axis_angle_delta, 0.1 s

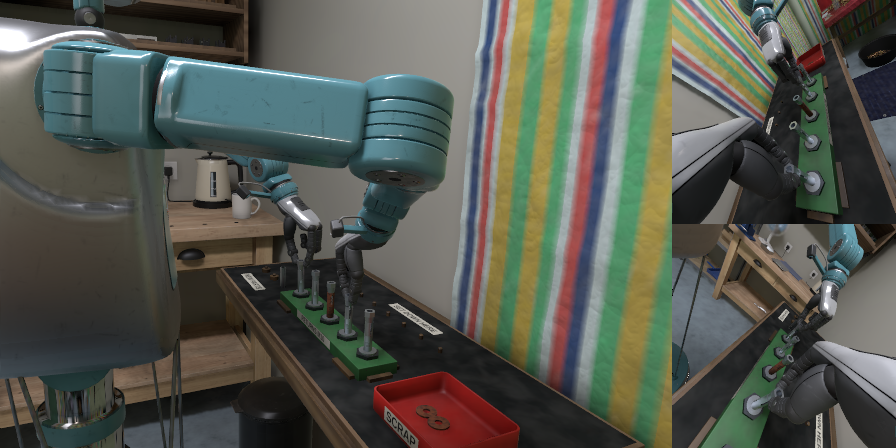R 433 -66 115, 1 -1 -100, 8 100 -1, 3, tips 15 33 124, 16 60 126, 7 44 68. L 432 159 113, 0 0 -100, -57 82 0, 4, tips 15 -32 124, 16 -58 126, 6 -44 68. Base. Camera 37 -815 422, 43 88 -21, 90 -43 4

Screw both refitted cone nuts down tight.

right position: 0.0 0.0 0.0; rotation: 0.00 0.00 -1.00 14.5; gripper: 0.0; thumb: 0.2 1.0 -0.3; index: 0.1 -1.0 -0.3; middle: 0.0 0.0 -0.3
left rotation: 0.00 0.00 -1.00 14.0; gripper: 0.0; thumb: 0.0 -1.1 -0.3; index: 0.2 1.1 -0.3; middle: 0.0 0.0 -0.2
base: 0.0 0.0 0.0
